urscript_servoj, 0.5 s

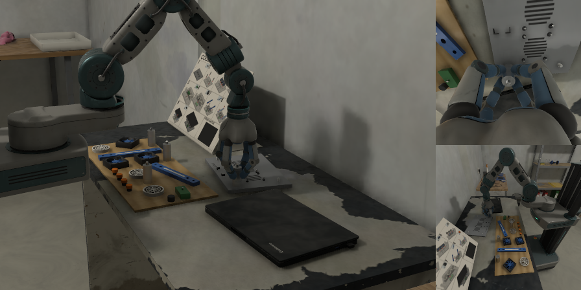R joints 7 14 34 114 0 31 46, 558 -147 57, 0 0 -100, 38 -92 0, 20, tips 0 -20 156, 20 0 157, 0 19 157, -19 0 157. Torso joints 577. Base. Camera -310 -1392 641, 51 80 -32, 84 -54 1
servoj([0.1139, 0.2494, 0.6007, 1.9972, 0.0027, 0.5438, 0.8113])
rq_move(223)
set_thumb([0.000, -0.020, 0.156])
set_index([0.020, 0.000, 0.157])
set_middle([0.000, 0.019, 0.157])
set_ring([-0.019, 0.000, 0.157])
set_torso([0.577])
set_base([0.000, 0.000, 0.0000])

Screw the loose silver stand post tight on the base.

servoj([0.0867, 0.2853, 0.6054, 1.9830, 0.0031, 0.5573, 0.9919])
rq_move(246)
set_thumb([0.000, -0.009, 0.151])
set_index([0.002, 0.000, 0.149])
set_middle([-0.002, 0.002, 0.148])
set_ring([-0.001, 0.000, 0.148])
set_base([0.000, 0.000, -0.0003])
